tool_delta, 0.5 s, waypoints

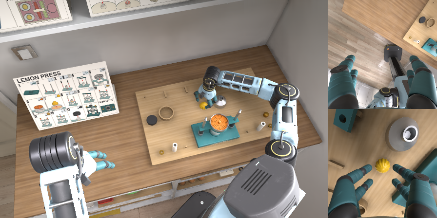R 213 1119 627, 0 100 -2, 70 -1 -71, 43, tips 19 -29 131, 19 30 131, -19 30 131, -19 -30 131. L -202 661 138, 0 100 0, 72 0 69, 112, tips 19 66 131, 19 -66 131, -19 -66 131, -19 66 131. Base. Camera 2047, 0 89 46, 100 0 0

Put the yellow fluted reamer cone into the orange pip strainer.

R503501541501502500501t500501500i500501500m500500500r500500500 L500500500
